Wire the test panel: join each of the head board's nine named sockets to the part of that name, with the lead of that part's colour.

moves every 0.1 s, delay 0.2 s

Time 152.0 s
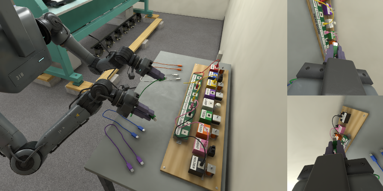C544 R509629355587545478450583475015e397645320 L524629416586546478532417454015e424655481

hold
hold
B500502501
B502512508
B505526518
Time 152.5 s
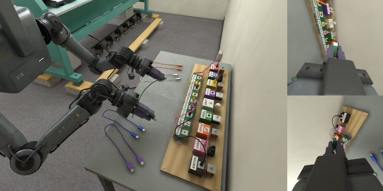C544 R509629355587545478450583475015e398645321 L524629416586546478532417454015e424655482

B507540527
B508548532
R501500502 L500500502500500500500 B509549532
B508542527
B505530519
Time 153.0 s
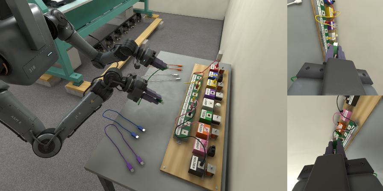C544 R521629388588545486453583471015e415645346 L531629449588546486536417457015e426655508

B502514510
B502508507
B506517513
B511533523
B515545531
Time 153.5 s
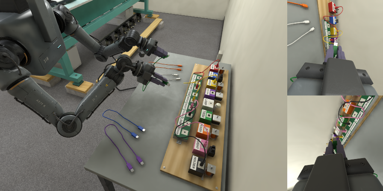C544 R528629408589545491454583468015e424645360 L534630470588546491539417460015e426655524

B516549534
B515544531
B511533523
B506518513
hold
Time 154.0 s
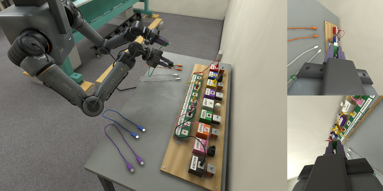C544 R541629451589545501458583463015e443645390 L540629514589546501543417464015e426655552

hold
hold
hold
hold
hold
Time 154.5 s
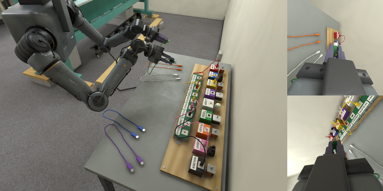C544 R541629455589545503459583462015e443645392 L540629518589546502543417465015e426655554

hold
hold
hold
hold
hold
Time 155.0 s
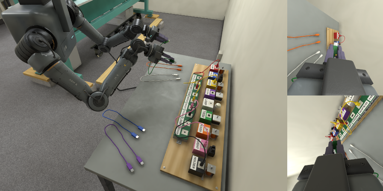C544 R542629455589545503459583463015e444645392 L540629518589546502543417465015e426655554

hold
R503501494504503501500 L502501495499500500500
R508503488509507502500 L505501490498501500500
R514506480516513503500 L509502481496502501500
R519507471523518503500 L513503473494502502500
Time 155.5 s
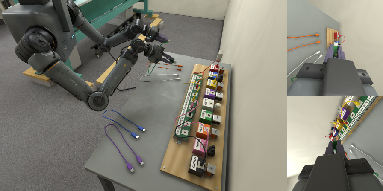C544 R543629454589546502457584468015e443646394 L540629517589546502543417466015e427655553

R524509463528522503500 L516504467493503502500
R525511461530525503500 L517505465493503502500
R525511460530527503500 L517505464492503502500
R526510460530528502500 L517504464492503502500
R526509460530529501500e512489521 L517505463492503503500e511492472
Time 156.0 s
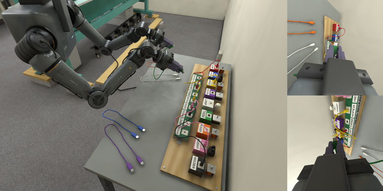C544 R554635436584554492451582529015e442649406 L548632500587548492545415474015e433654537

R526509460530529500500e515485520 L517504464493503503500
R527509459529530499500e517481521 L517504464493503503500
R526509459528531498500e520475519 L517505464493503503500
R526509460528531498500e523470515 L516505464493503503500
R525509461527530497500e524466510 L516504465493503504500
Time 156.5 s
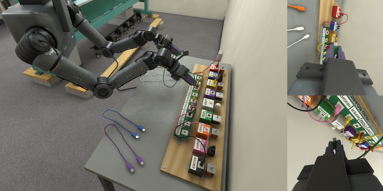C544 R569641413575563481484545588015e450640418 L558634480583551480549414483015e439647521

R523511463523528497500e522466504 L515504467494503504500
R521514468518523497500 L513503470495502503500
R516518476512515498500 L509503479496501502500
R512520482506508498500 L505502488497501502500e506491496
R508519488502504499500e505489497 L502502495
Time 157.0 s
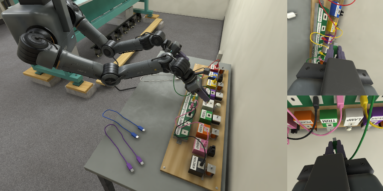C544 R582649394567570474533504594015e461623420 L567637462579554470554416491015e445638510

R505515494
R502510498
R500505498
hold
hold
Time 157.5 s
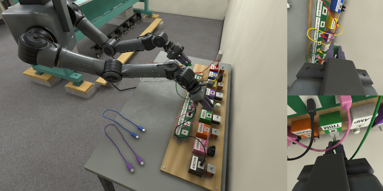C544 R585657389566570473538500593015e463621419 L568637460578554468555417492015e446637510

hold
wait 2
R500504500
R500508500501500500500
R500512500
R500513500
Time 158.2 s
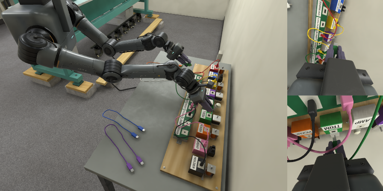C544 R585659389566570473538500593015e462621419 L568637460578554468555417492015e446637510

R500512500500499500500e499501502
R500510500e500499503
R500508501
R500507501
hold
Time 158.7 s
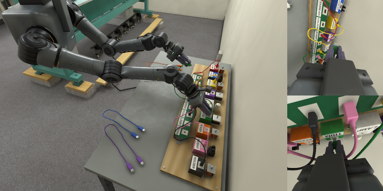C544 R585664389566570474537499593015e462621419 L567637460578554468555417492015e446637510

hold
hold
R499506501
R498510501
R497517501501500502500
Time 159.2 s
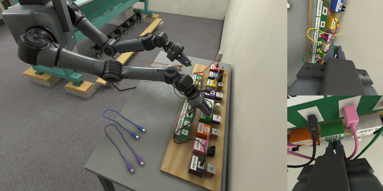C544 R585665389566570474537499593015e462621419 L568637460578554468555417492015e446637510

R495523502502500504500
R494525502
R493526503502500504500
R493526503502500505500
hold
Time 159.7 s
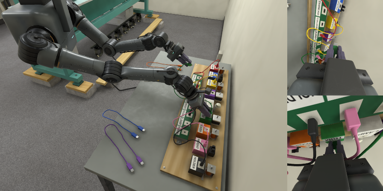C544 R585667389567570474537499593015e462622419 L568637459578554468555417492015e446637510

hold
R494519502502500504500
R496512501501500503500
R498505501501500502500
R499499500501500501500
R500498500500500500500
hold
